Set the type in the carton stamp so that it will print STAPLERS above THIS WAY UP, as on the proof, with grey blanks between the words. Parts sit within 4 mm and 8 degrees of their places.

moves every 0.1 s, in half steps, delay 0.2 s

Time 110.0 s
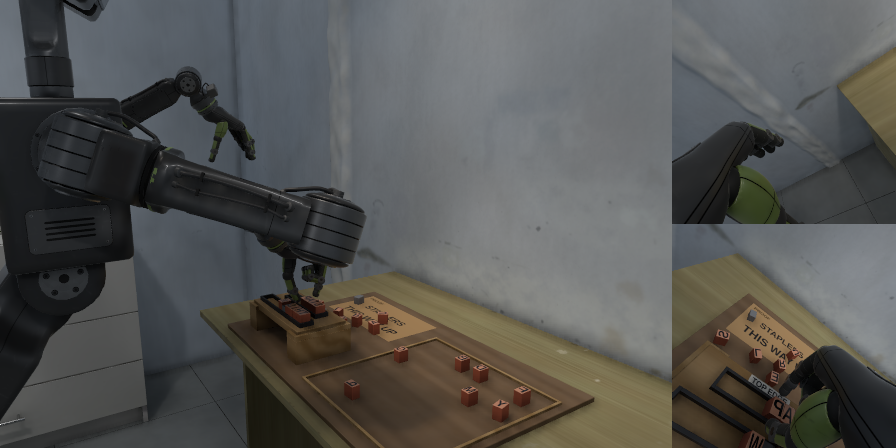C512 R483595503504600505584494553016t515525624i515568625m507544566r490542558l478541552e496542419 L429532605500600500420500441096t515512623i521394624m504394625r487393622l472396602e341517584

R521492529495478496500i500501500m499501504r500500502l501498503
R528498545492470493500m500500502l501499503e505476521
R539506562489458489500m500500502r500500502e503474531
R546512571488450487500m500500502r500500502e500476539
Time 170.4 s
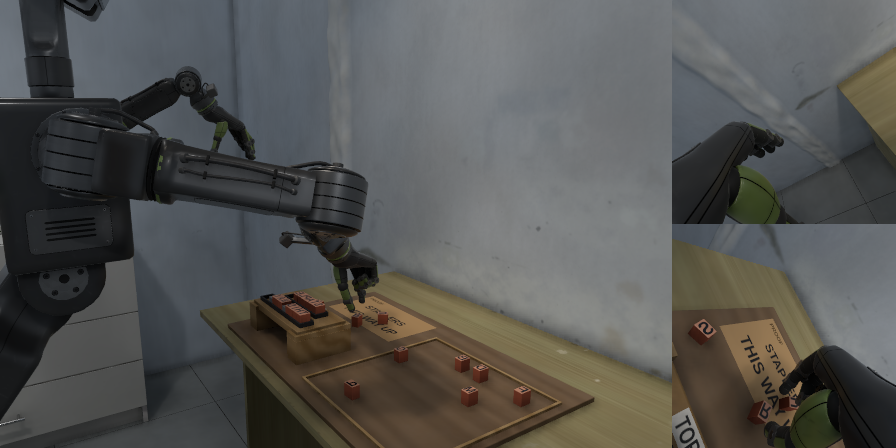C512 R509607517518598495549495587020t515522624i515571626m507544574r490540566l479539560e497535425 L429532605500600500420500441096t515512623i521394624m504394625r487393622l472396602e341517584

hold
hold
R500510496500502500500
R501522496
R501524496e496508509
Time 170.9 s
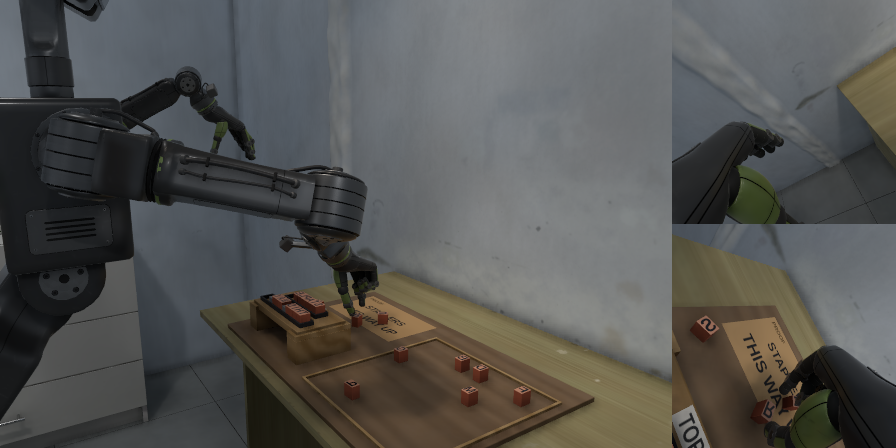C512 R509609517518598495550495587020t515522624i515571626m507544574r490540566l479539560e497537425 L429532605500600500420500440096t515512623i521394624m504394625r487393622l472396602e341517584

R501516498t500505500i500494500
R499510497
R499508497i500494500
Rt500504500i500494500
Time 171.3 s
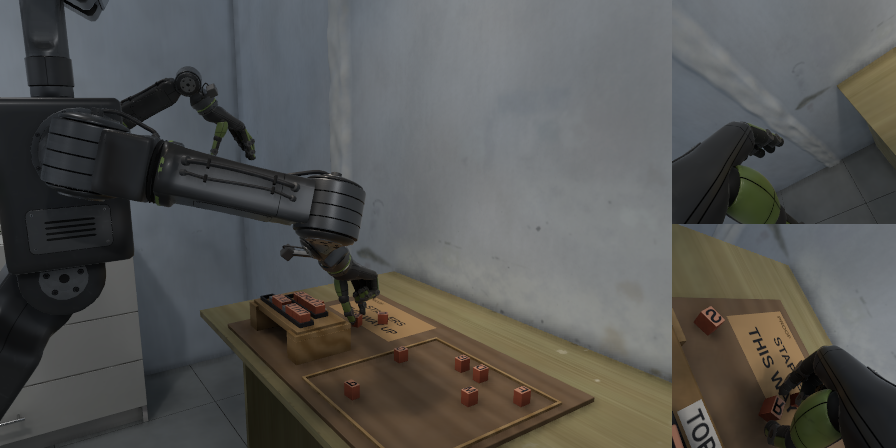C512 R509613517518598495550495587016t515524624i515568626m507544574r490540566l479539560e496538426 L429532605500600500420500441096t515512623i521394624m504394625r487393622l472396602e341517584

Rt500504500i500494500
Ri501493500
Ri501496499l500500499
Rt501506498i502492497m500500498r500500498l500501498
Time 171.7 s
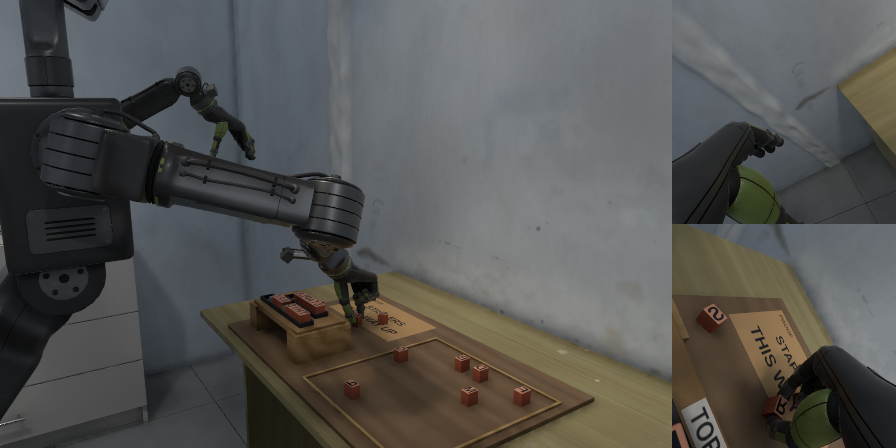C512 R509614517518598495550495587010t515528625i515562626m507544574r490540566l479539560e496539426 L429532605500600500420500441096t515512623i521394624m504394625r487393622l472396602e341517584

Rt501510497i501490496m500500497r500500497l501500497
R499496497r500500497l501501497
R499484497t501512497i501490497m500500497r500500497
R499468497m500500497r500500497l501501498
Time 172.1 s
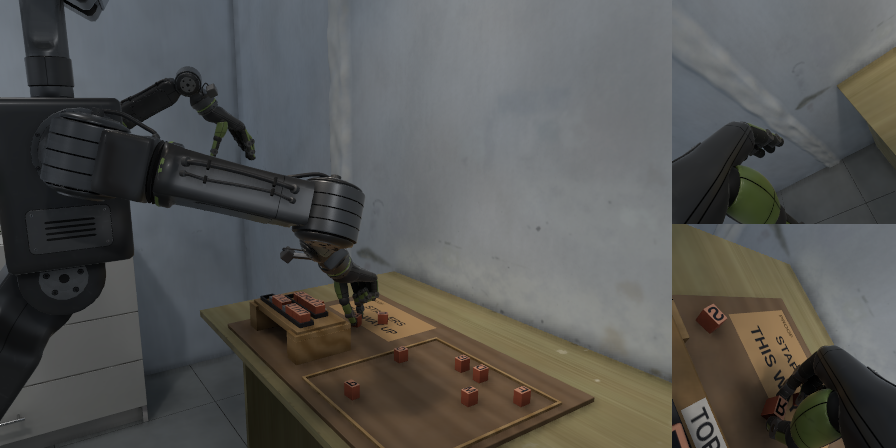C512 R509614517518598495550495587009t515528624i516560625m507544572r490540564l479539558e496539426 L429532605500600500420500441096t515512623i521394624m504394625r487393622l472396602e341517584

R497462497500494500500m500500497r500500497l500500498
R491462496500484500500t501511498m500500497r500500497l500500498
R485464494497470501500
R481466495497456501500m500500497r500501497l500501498
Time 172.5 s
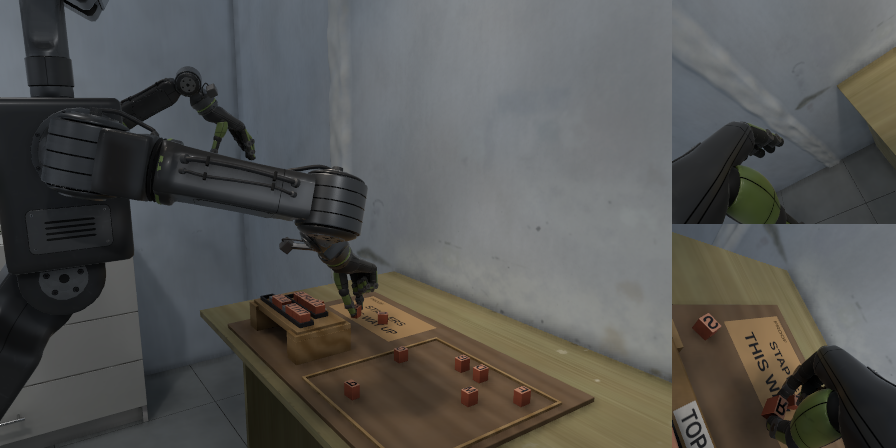C512 R509608517518598496547495588008t515529624i515561625m507544569r490540560l479540555e497536425 L429532605500600500420500441096t515512623i521394624m504394625r487393622l472396602e341517584

R472468494497440501500e510444485
R469470493496430500500m500500497r500501498l500501498e508432495
R471472493496432500500e504442506
R474476495496440499500m500501498r500501499l500501499
